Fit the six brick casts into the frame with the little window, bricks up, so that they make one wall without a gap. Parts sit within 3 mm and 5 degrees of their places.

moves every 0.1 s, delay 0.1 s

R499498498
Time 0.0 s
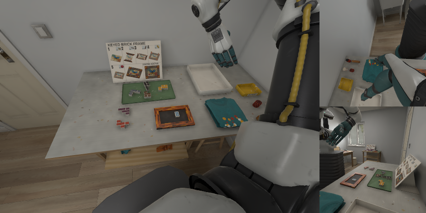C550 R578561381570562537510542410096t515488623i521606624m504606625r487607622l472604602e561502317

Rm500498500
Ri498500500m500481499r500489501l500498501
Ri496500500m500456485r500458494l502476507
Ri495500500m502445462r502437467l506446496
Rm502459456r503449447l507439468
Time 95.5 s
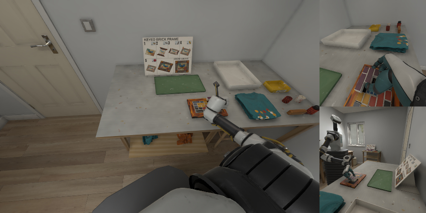C550 R599651390495575566600500508029t514515624i515575625m507545563r490542556l478542551e596603279

hold
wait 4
R499498500
hold
hold
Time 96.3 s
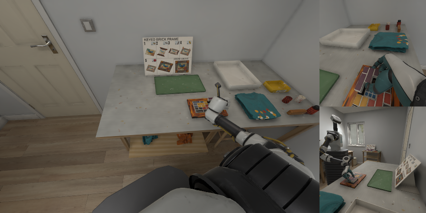C550 R600652390495575566600501507029t514515624i515575625m507545563r490543556l478542551e596603279

hold
R499499500
R499500500
R499501500501500500500
R499501500
R499502499
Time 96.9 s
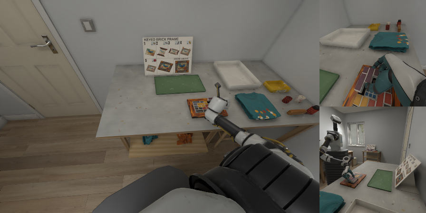C550 R599653390495575566600501507029t514515624i515575625m507545563r490543556l478542551e595604279

R499503499
R499503499
R498501498
R498500497
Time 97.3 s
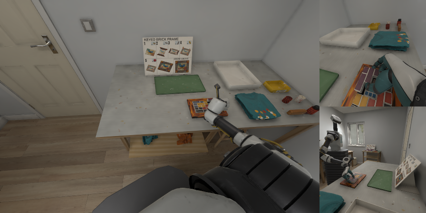C550 R599654390495575566600501507029t514515624i515575625m507545563r490543556l478542551e594605279

R498500497t504528494r500501500
R498501498
R498501499499500500500
R499502499498500500500
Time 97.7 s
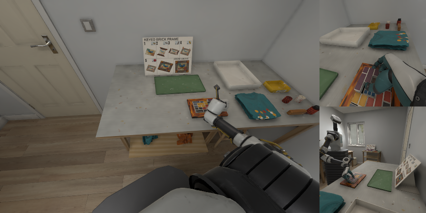C550 R599655389495575566600501507029t516515625i515575625m507545563r490543556l478542551e593606278

R499502500498500500500
R499501500
R499499500
hold
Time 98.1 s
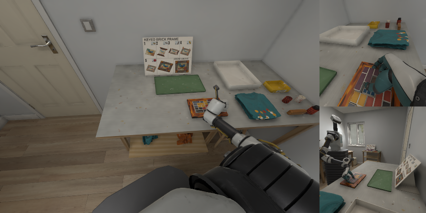C550 R599656389495576565600501507029t516516625i515575625m507545563r490543556l478542551e593607279

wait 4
Rt501514498i502486498
Rt500501500i500499500
Rt500498500i500502500
Rt500496500i500504500
Rt500495500i500505500m500499503r500499502l500499501
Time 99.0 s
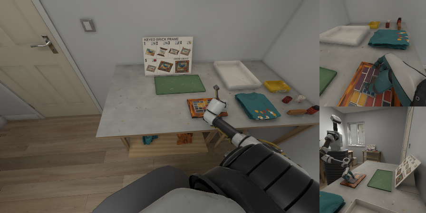C550 R599656390495576565600501507033t516513625i515578626m507545563r490543556l478542551e592607279

Ri500505500m500500506r500496503l501498505
Rt500499500i500502500m500499507r500499505l500499503
Rm500500506r500499503l501498503
Rt499502500m500500505r500501505l501498503
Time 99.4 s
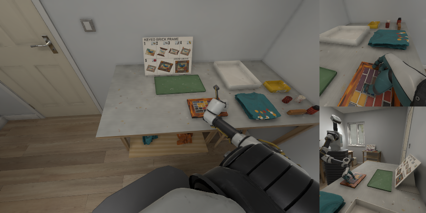C550 R599656390495576565600501507038t516510625i515583626m507544570r490541560l478540555e592607279

hold
Rr500501503l500500502
Rm500500501r500500502l500500501
R499494499l500500501
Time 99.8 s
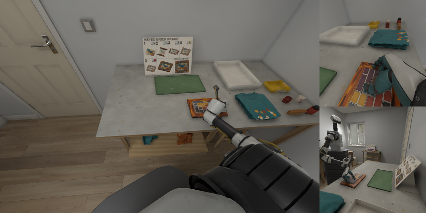C550 R599656390495576565600501507037t515511625i515582626m507544574r490541564l479539558e593607279

R499486499l500500501
R499479500r500499501
R499479500l500501501
R499484500
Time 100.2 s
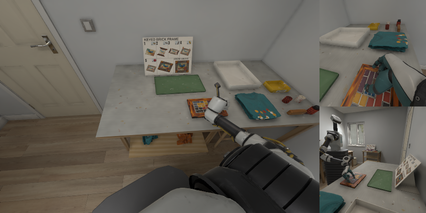C550 R599650390495576565600501507037t515511625i515582626m507544574r490540566l478539559e597602280

hold
R499497499
hold
hold
R499488499500502497500t500493500i500507500
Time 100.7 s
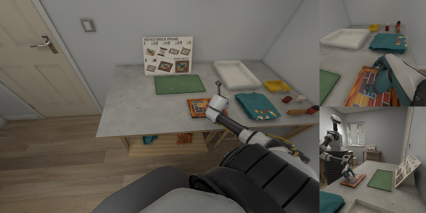C550 R599649389495576565600501507037t515511625i515582626m507544574r490540566l478539560e598600280

R497477497500504495500t500481500i500518500
R494467493501506493500t500477498i500518499
R491465486501507491500i500515498
R487471477501508490500
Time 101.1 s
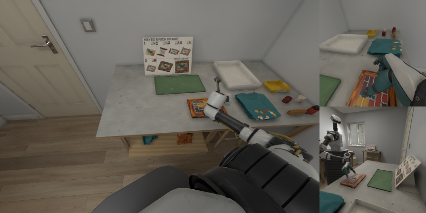C550 R597638387506575565600492500067t515490624i515601625m507544574r490540566l478539560e600597281

R484483470500508491500
R484493470500507492500
R486498474500506493500
R488500480500504495500
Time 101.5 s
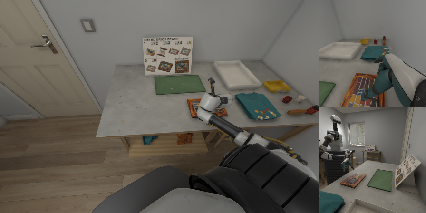C550 R592633375521574564598480490072t515487623i515605623m507544574r490540566l478539560e595605277

R491499485500503496500
R495499492500502498500
hold
hold
